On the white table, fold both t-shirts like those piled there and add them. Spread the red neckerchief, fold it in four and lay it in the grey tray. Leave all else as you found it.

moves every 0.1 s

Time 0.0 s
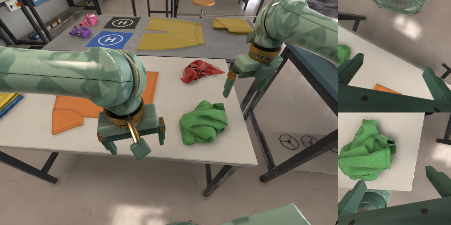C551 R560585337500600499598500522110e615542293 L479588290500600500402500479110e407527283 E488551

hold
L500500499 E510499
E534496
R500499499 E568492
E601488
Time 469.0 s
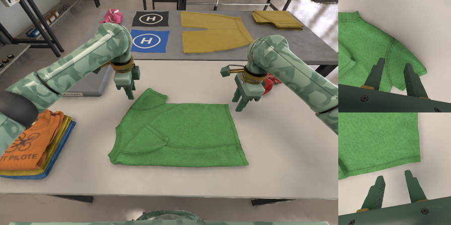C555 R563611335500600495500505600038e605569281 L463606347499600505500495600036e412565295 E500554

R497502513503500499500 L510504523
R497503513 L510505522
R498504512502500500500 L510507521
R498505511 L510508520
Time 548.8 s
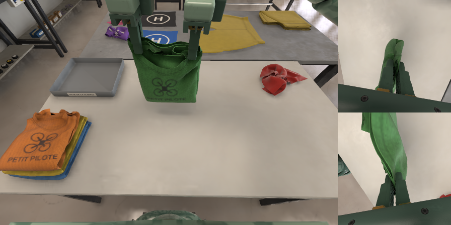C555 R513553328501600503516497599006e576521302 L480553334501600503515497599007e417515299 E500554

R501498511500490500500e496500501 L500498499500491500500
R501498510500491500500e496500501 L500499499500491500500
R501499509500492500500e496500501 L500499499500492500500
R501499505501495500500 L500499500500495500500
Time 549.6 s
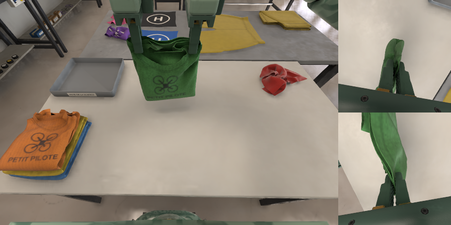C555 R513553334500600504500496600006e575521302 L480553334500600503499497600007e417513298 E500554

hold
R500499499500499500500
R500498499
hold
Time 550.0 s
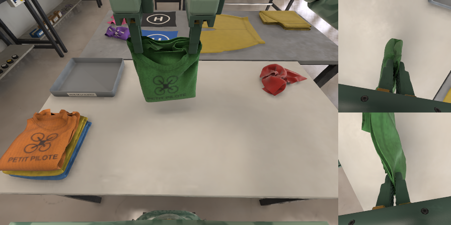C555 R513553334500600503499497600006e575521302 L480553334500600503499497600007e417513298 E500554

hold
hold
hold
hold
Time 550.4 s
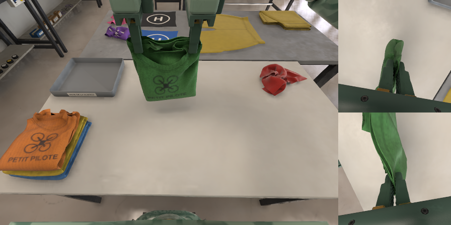C555 R513553334500600503499497600006e575521302 L480553334500600503499497600007e417513298 E500554

hold
hold
hold
hold
hold
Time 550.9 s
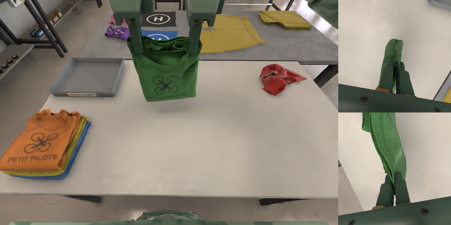C555 R513553334500600503499497600006e575521302 L480553334500600503499497600007e417513298 E500554

hold
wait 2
B500502500
B499507500
B498514500
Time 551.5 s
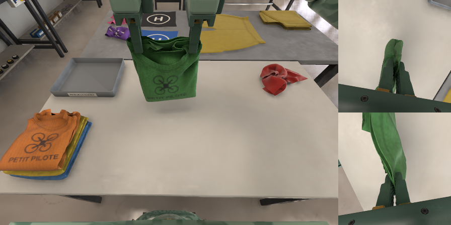C555 R513553334500600503499497600006e574521302 L479553334500600503499497600007e416513298 E500554

B497521500
B496527500
B495534500
B494540501
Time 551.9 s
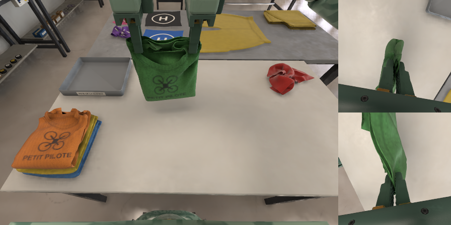C555 R513553334500600503499497600006e574521302 L479553334500600503499497600007e417513298 E500554

B493545501
B493549500
B492553500
B492557500
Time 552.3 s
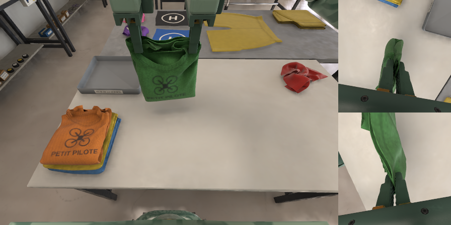C555 R513553334500600503499497600006e575521302 L479553334500600503499497600007e417513298 E500554

B492559500
B491560501
B491560501
B491560500
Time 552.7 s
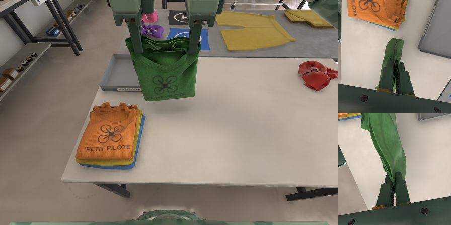C555 R513553334500600503499497600006e575521302 L480553334500600503499497600007e418513298 E500554

B491559500
B492557501
B492554501
B493550500
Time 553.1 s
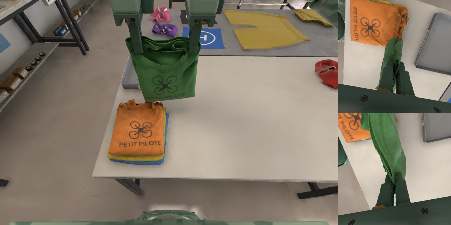C555 R514553334500600503499497600006e575521302 L480553334500600503499497600007e418513298 E500554

B494545500
B494540500
B495535500
B496529500
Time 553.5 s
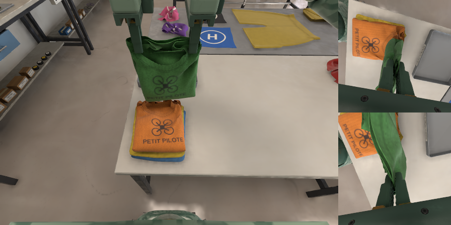C555 R514553334500600503499497600006e575521302 L480553334500600503499497600007e418513298 E500554

B497522500
B497515500
B499508500
hold
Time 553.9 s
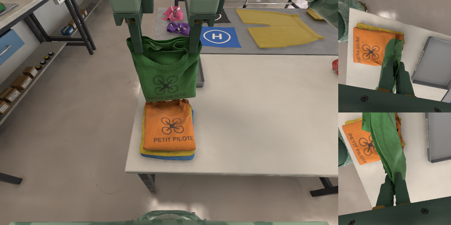C555 R514553334500600503499497600006e575521302 L480553334500600503499497600007e418513298 E500554

hold
hold
hold
hold
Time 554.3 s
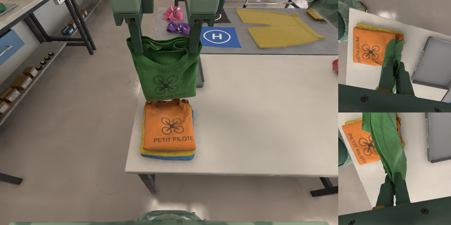C555 R513553334500600503499497600006e575521302 L480553334500600503499497600007e418513298 E500554

hold
hold
hold
hold
hold
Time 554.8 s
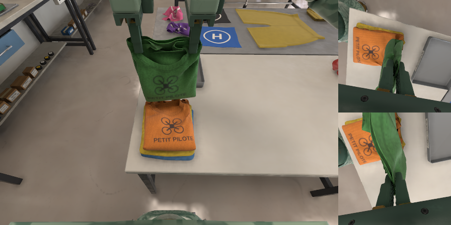C555 R513553334500600503499497600006e575521302 L480553334500600503499497600007e418513298 E500554

R500500493 L500499493
R501500487 L500499487
R501499484499500500500 L500498484499500500500
R501500483 L501498483
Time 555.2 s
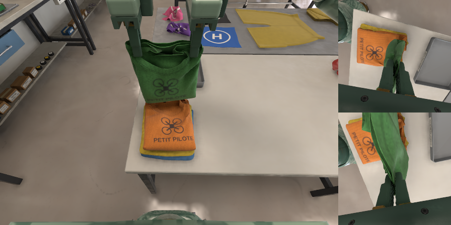C555 R514553329500600503499497600006e577520301 L480552329500600503499497600007e416512297 E500554

R501501482 L501499482
R501501481499500500500 L501499481499500500500
R501501480 L501498481
R501502480498500500500 L501499480499500500500
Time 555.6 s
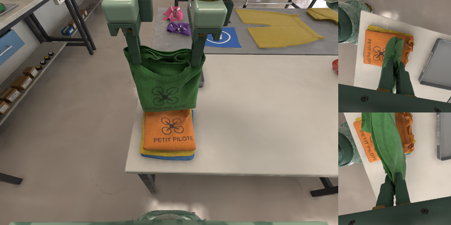C555 R514554321500600502500498600006e580519300 L480552321500600502499498600007e413510296 E500554

R501502479 L501499479
R501502479 L501499479498500500500
R501502478498499500500e504501499 L501499478
R501503478497500500500 L501500477497500500500
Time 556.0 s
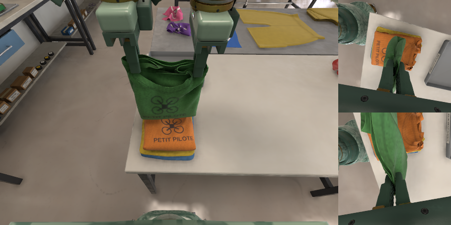C555 R514555313500600501500499600006e583518299 L480552314500600500499500600007e411508294 E500554

R501503477496500500500 L501501477497501500500
R501503477496500499500 L501501477496500500500
R501504477496499500500 L501502476496500500500
R501506478497499500500 L501503477496500500500
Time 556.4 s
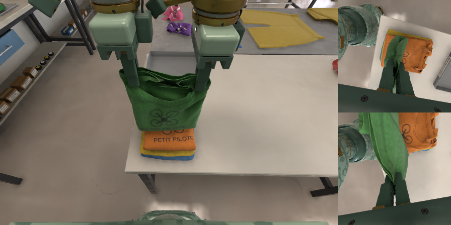C555 R515556303500600495499505600006e585518298 L481553303500600495499505600007e410506293 E500554

R502507479496500500500 L501504479496500500500
R502506480496500500500 L501505480496500500500
R501507482496500500500e501507501 L501506482497500500500
R500508484497500500500 L500506484497500500500e498506502
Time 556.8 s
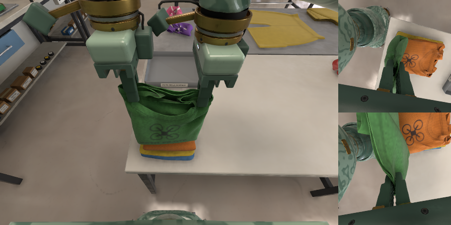C555 R515560295500600490500510600006e586520298 L481555295500600490499510600007e410507293 E500554

R500510486497499500500 L500508486497500500500
R500511488 L500511488497500500500
R500512490498500500500 L500512490498500500500
R500511491498500500500 L500512491498500500500
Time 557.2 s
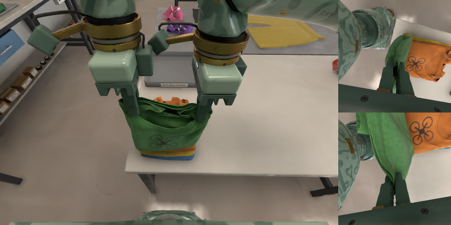C555 R515564291500599488500512599006e586523299 L481559291500599487499513599007e409510294 E500554

R500507494 L500507494
hold
hold
hold
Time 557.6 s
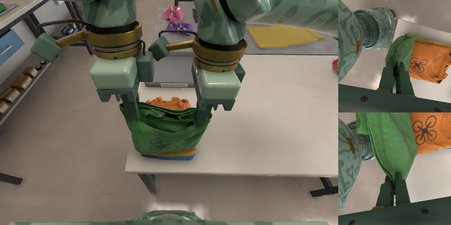C555 R515566289500599487499513599006e586524299 L481561289500599486499514599007e409511294 E500554

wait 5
R500498499 L500498499
R500492498499500499500 L500493498
R500486496 L500489496
R500489497 L500495497
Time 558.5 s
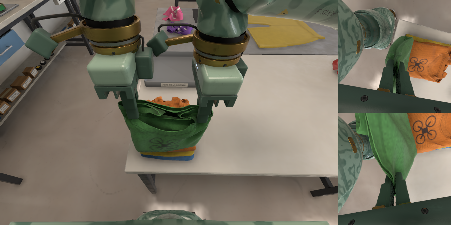C555 R515564289500599486500514599006e586521299 L481560289500599486499514599007e409509294 E500554

R500497499 L500504500
R500509502 L500513505
R500516505 L499516507499500500500
R500517507499499500500 L499516509498500500500
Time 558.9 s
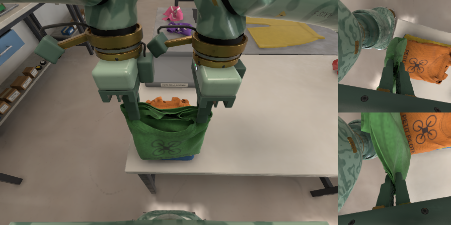C555 R515564289500599486500514599006e586523299 L481562290500599486499514599007e409512295 E500554

R500514510498500500500 L500514511498500500500
R500513512498500500500 L500513514498500500500
R500513514497500500500 L500513515498500500500
R500513515497500500500e498517502 L500513515498500500500
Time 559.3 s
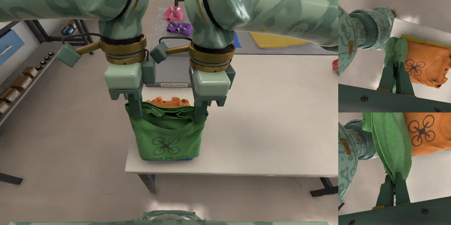C555 R515571295501598482500518598006e586529300 L481569296500598482499518598007e409518297 E500554

R500513515497500500500 L500514515497500500500
R500514514498500500500 L500514515497500500500
R500514514498500500500 L500515515498500500500
R500514515497499500500 L499515515498500500500
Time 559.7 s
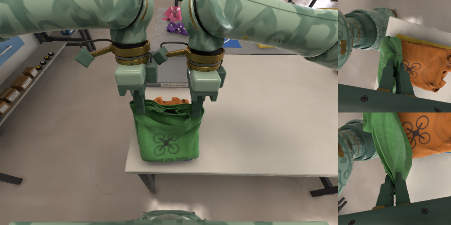C555 R515577300501598479500521598006e585536301 L481575302500598478500522598007e411524298 E500554

R500515515497500500500 L499515515497500500500
R500515515497500500500 L500515516497500500500
R500515515497500500500 L501514516497500500500
R500515515497500500500 L500515516497500500500
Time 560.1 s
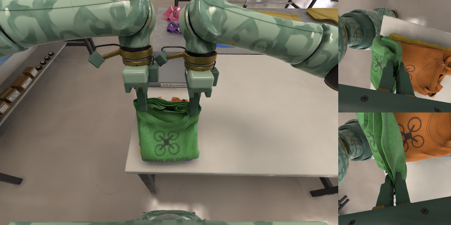C555 R515584308501596473500527596006e583541301 L481582309500596473500527596007e413529300 E500554

R500515515497500500500 L499515516498500500500
R500514515497500500500 L500515516498500500500
R500514515497500500500 L500514516497500500500
R500513515497500500500 L500514515497500500500
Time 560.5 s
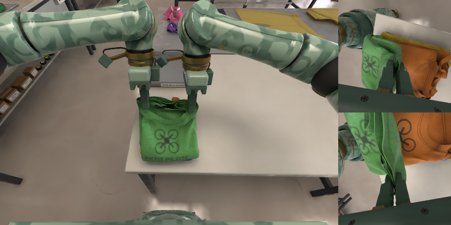C555 R515590314501595468500532595006e580545302 L481588316500595469500531595007e416534301 E500554

R500513515497500500500 L500514515497500500500
R500513515497500500500e490512501 L500513515497499500500
R500513515497500500500 L500513515497500500500
R500512515497500500500 L500513515497500500500
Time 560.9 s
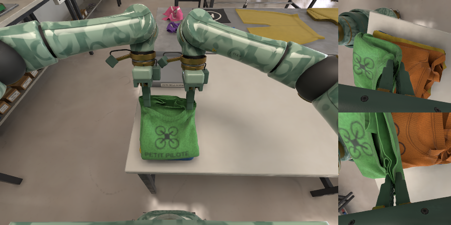C555 R515595320501593464500536593006e576549302 L481593322500593464499536593007e421538303 E500554

R500511514497499500500 L500512515497500500500
R500511514497500500500 L500512514497500500500
R499510514497500500500 L500511514497500499500
R500510513497500500500 L500510513498500500500
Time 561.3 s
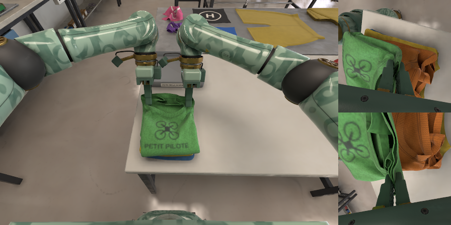C555 R515600326501591459500541591006e570551303 L481599328500591459500541591007e427542304 E500554

R500510512498500500500 L500510513498500500500
R500509512498500500500 L500510512498500500500
R500508512497500500500 L500510512497500500500
R500507512497500500500 L500509512
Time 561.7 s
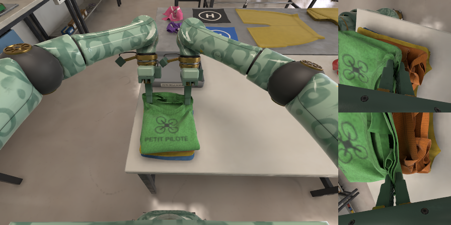C555 R515605332501589455500545589006e563553303 L481604334500589455500545589007e435545304 E500554

R500507511498500500500 L500507510498500500500
L500504505
hold
R500499500
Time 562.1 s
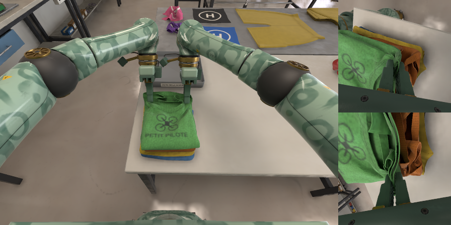C555 R515607335501588453500547588006e558553303 L481606337500588453500547588007e440547304 E500554

L500499500
hold
hold
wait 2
L500500500500500500497
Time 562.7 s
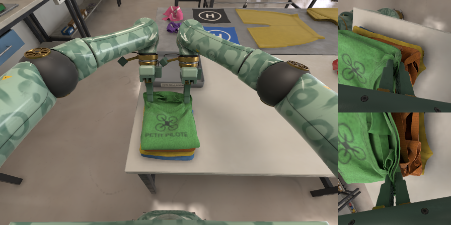C555 R515607335501588453500547588006e558553303 L481606337500588453500547588007e440547304 E500554

R500500500500500500510 L500500501500499500505
R500500501500500500506
R500499501500500500507 L500499501500500500506
R499499501 L500499501
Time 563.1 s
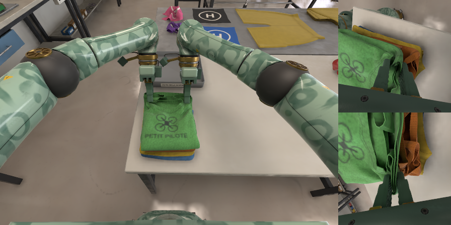C555 R515607336501588453500547588019e557553303 L481606338500588453499547588018e441547304 E500554

R499499501500499501505 L500499501500500500506
L500500501
R500499501500500500500 L500500501
hold
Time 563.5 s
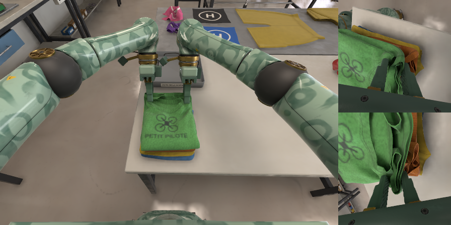C555 R515607337500588453499547588024e556553303 L481606339500588453499547588024e443547304 E500554

hold
R500500499
hold
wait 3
R500499504501500500500 L500499504502500500500
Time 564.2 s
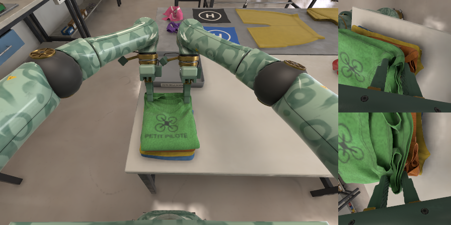C555 R515607337500588453499547588024e556553303 L481606339500588453499547588024e443547304 E500554

R500499509503500500500 L500499508503500500500
R500498512504500500500 L500498511504500500500
R500498513505500500500 L500498512505500500500
R499498515506500500500 L500498514507500500500
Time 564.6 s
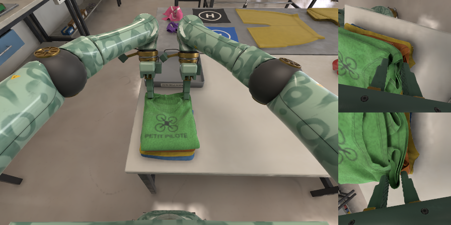C555 R515606342500591458499542591024e552551303 L481606344500591459499541591024e445546304 E500554

R499498516507500500500 L500498516508500500500
R500497517509500500500 L500497517509500500500
R501496518510500500500 L500497516510500500500
R500495514509500500500 L500495511509500500500
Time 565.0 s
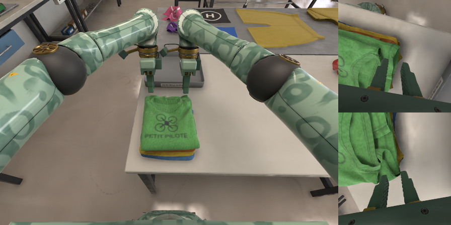C555 R515605350500595469499531595024e550550303 L481605351500596471499529596024e446545304 E500554

R499494509508500500500 L499493506508500500500
R500491505508500500500 L500490503507500500500
R500489504507500500500 L500488502506500500500
R501486503506500501500 L500486501505500500500
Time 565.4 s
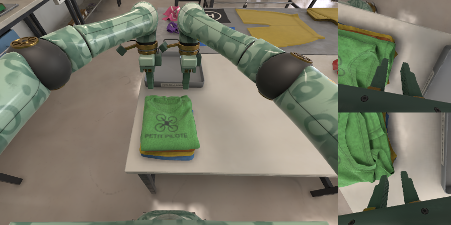C555 R515602352500598480499520598024e555549304 L481601352500598480500520598024e439542304 E500554

R500485502505500501500 L500485501505500500500
R500485501504500500500 L500486500504500500500
R500486500504500500500 L500486500504500500500
R500491500
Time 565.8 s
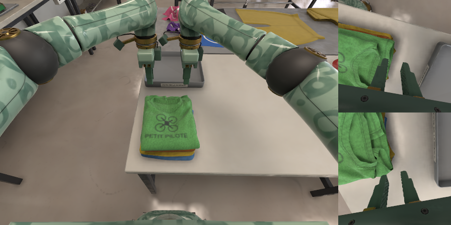C555 R515596353500599486499514599024e560546304 L481595353500599486500514599024e435538305 E500554

L500497499
hold
hold
R500499499
B500497500
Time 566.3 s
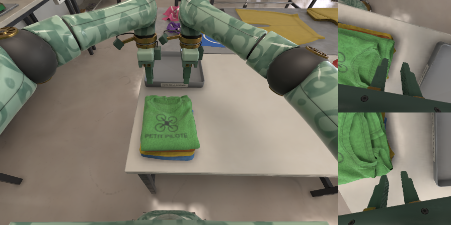C555 R515596353500599486499514599024e560546304 L481595353500599486500514599024e434538304 E500554

B501492500
B501486500
B502479500
B502473500
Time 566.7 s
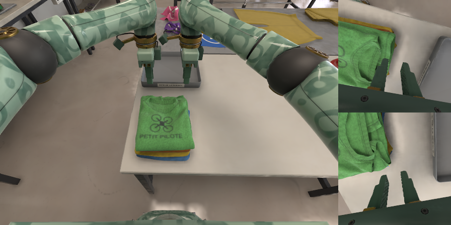C555 R515596353500599486499514599024e561546304 L481595353500599486500514599024e435538305 E500554

B502467500
B503462500
B504456500
B504451500
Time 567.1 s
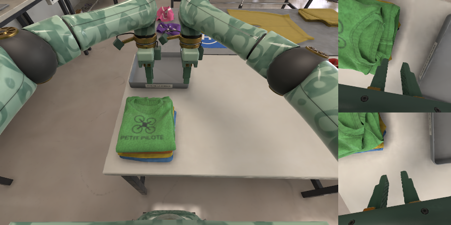C555 R515596353500599486499514599024e561546304 L481595353500599486500514599024e435538305 E500554

B504446500
B504442500
B505438500
B505435500
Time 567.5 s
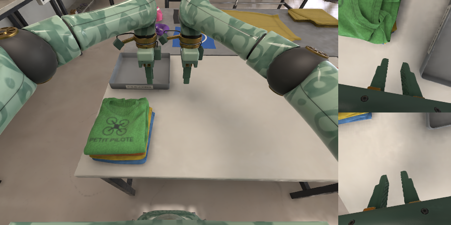C555 R515596353500599486499514599024e560546305 L481595353500599486500514599024e434538305 E500554

B505433500
B506430500
B506428499
B506426499
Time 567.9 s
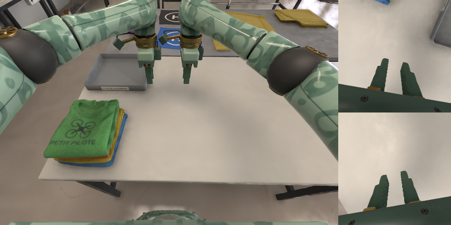C555 R515596353500599486499514599024e564546305 L481595353500599486500514599024e439538305 E500554

B506426500
R500499499 B506426500
B506427500
B506427500
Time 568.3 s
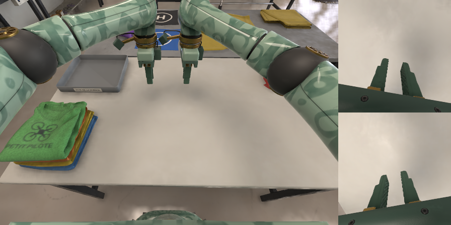C555 R515596353500599486499514599024e560546304 L481595353500599486500514599024e434538305 E500554

B505429500
B505431500
B505433500
B505435500
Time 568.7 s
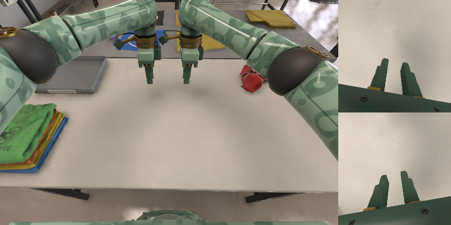C555 R515596353500599486499514599024e560546304 L481595353500599486500514599024e434538305 E500554

B505439500
B505444499
B504448499
B504452500
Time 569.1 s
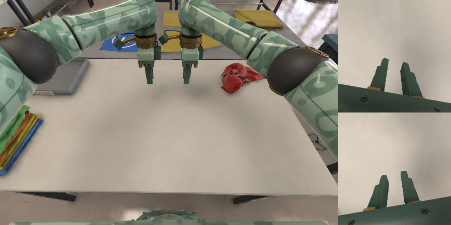C555 R515596353500599486499514599024e560546304 L481595352500599486500514599024e434538304 E500554

B503457500
B503463500
B502469500
B502475500
